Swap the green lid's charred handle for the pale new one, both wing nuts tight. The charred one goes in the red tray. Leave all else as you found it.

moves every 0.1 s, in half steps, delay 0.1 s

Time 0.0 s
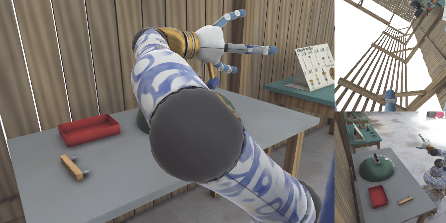C521 R547522416592507540461496592142t500418647i571541647m429541647e505532312

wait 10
R500496500
R500490500e500490500
R500480500e500478500
R500468500e500468500
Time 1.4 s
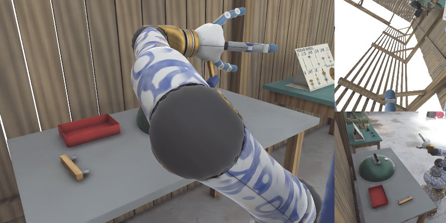C521 R547521416592507540461496592142t500418647i571541647m429541647e505531312

R500460500e500462500
R502452501e502458501
R502450501e501458503
R500456500e500458500
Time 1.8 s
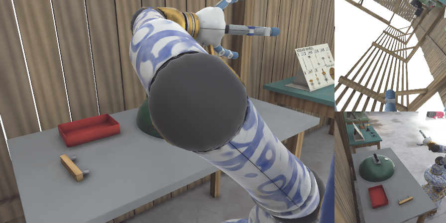C521 R547511416592507540460496592142t500418647i571541647m429541647e506523312

R500460500e500458500
R500460500e500460500
R500458500e500460500
R500460500e500460500
